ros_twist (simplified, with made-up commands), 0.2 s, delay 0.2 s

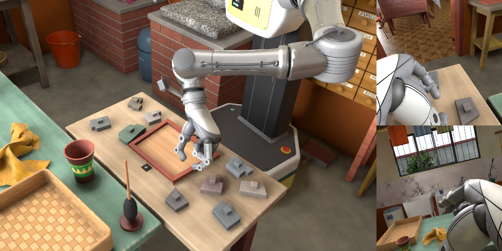R 512 -101 1010, 42 75 -52, 89 -23 39, 104, tips 9 -10 133, 25 112 135, 7 113 135, -11 113 131. L 675 410 766, 45 8 -89, 18 -98 0, 13, tips 16 -30 122, 18 -71 123, 6 -47 80, -11 -43 71. Camera 1040 878 1365, -47 -62 -63, -81 58 4

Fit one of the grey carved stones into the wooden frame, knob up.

right_twist: {linear: {x: 0.000, y: 0.000, z: 0.000}, angular: {x: 0.00, y: 0.00, z: 0.00}}
right_gripper: {position: 0.104}
right_thumb: {thumb_x: 0.000, thumb_y: 0.000, thumb_z: 0.000}
right_index: {index_x: 0.000, index_y: 0.000, index_z: 0.000}
right_middle: {middle_x: 0.000, middle_y: 0.000, middle_z: 0.000}
right_ring: {ring_x: 0.000, ring_y: 0.000, ring_z: 0.000}
left_twist: {linear: {x: 0.051, y: 0.029, z: -0.068}, angular: {x: 0.00, y: 0.00, z: 0.00}}
left_gripper: {position: 0.013}
left_thumb: {thumb_x: 0.000, thumb_y: 0.000, thumb_z: 0.000}
left_index: {index_x: 0.000, index_y: 0.000, index_z: 0.000}
left_middle: {middle_x: 0.000, middle_y: 0.000, middle_z: 0.000}
left_ring: {ring_x: 0.000, ring_y: 0.000, ring_z: 0.000}
